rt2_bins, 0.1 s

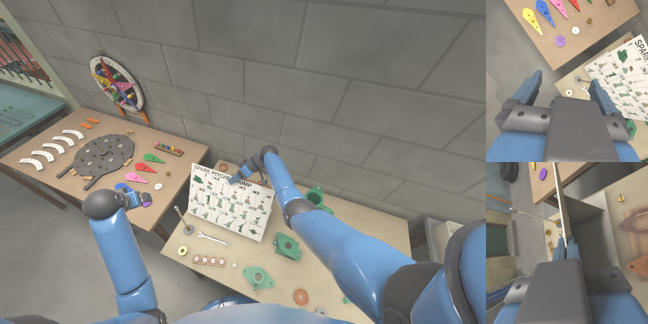R 620 -17 264, -4 73 -69, 76 -42 -49, 7. L 472 336 400, 48 15 -87, 30 -96 0, 94. Base. Camera 106 -9 1028, 63 -7 -78, -11 -99 0

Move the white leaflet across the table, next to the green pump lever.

0 128 128 128 128 128 128 254 128 128 128 128 128 128 0 128 128 128
